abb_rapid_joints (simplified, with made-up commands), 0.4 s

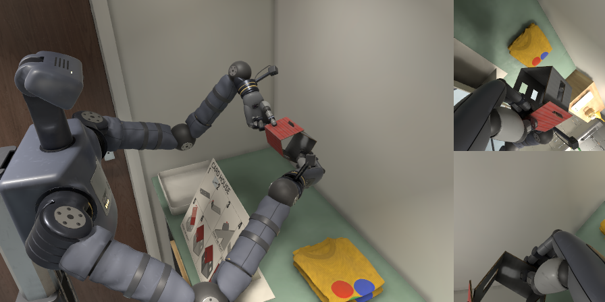R joints 54 19 -42 85 63 -38 106, 683 45 389, 13 98 12, 87 -6 -50, 0, tips 15 40 124, 21 51 126, 4 50 125, -13 47 121, -27 49 110. L joints 62 23 -14 85 82 -100 135, 609 104 462, 13 -99 1, -16 -1 99, 0, tips 14 -42 124, 21 -52 125, 6 -53 124, -10 -43 56, -22 -42 51. Torso joints 762. Camera 326 -862 993, 12 85 -52, 98 -18 -6
T_ROB_R: MoveAbsJ [54.2,18.8,-42.4,84.5,63.0,-37.5,105.5], v10, fine, tool0;
T_ROB_R: g_MoveTo 0.0;
T_ROB_R: Set_thumb [15.3,39.9,123.7];
T_ROB_R: Set_index [21.3,51.0,125.7];
T_ROB_R: Set_middle [3.5,50.3,125.1];
T_ROB_R: Set_ring [-13.0,47.4,121.5];
T_ROB_R: Set_little [-27.5,49.0,109.6];
T_ROB_L: MoveAbsJ [61.5,22.5,-14.2,85.5,82.2,-100.2,135.4], v10, fine, tool0;
T_ROB_L: g_MoveTo 0.0;
T_ROB_L: Set_thumb [14.0,-41.7,123.5];
T_ROB_L: Set_index [21.3,-52.2,125.1];
T_ROB_L: Set_middle [6.0,-52.6,124.4];
T_ROB_L: Set_ring [-10.3,-43.0,55.8];
T_ROB_L: Set_little [-21.9,-41.9,51.2];
Set_torso [762.2];

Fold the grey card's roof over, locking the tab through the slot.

T_ROB_R: MoveAbsJ [54.2,18.8,-42.4,84.5,62.9,-37.6,105.6], v10, fine, tool0;
T_ROB_R: Set_thumb [17.3,72.1,106.7];
T_ROB_R: Set_index [17.5,22.5,109.7];
T_ROB_R: Set_middle [3.8,48.1,124.0];
T_ROB_R: Set_ring [-11.4,40.9,117.8];
T_ROB_R: Set_little [-27.4,48.9,109.6];
T_ROB_L: MoveAbsJ [62.2,22.2,-14.3,83.6,83.4,-101.7,137.5], v20, fine, tool0;
T_ROB_L: Set_thumb [20.0,-75.8,104.5];
T_ROB_L: Set_index [19.4,-34.7,116.5];
T_ROB_L: Set_middle [4.4,-34.4,113.1];
T_ROB_L: Set_ring [-10.1,-42.5,55.8];
T_ROB_L: Set_little [-21.4,-41.5,51.1];
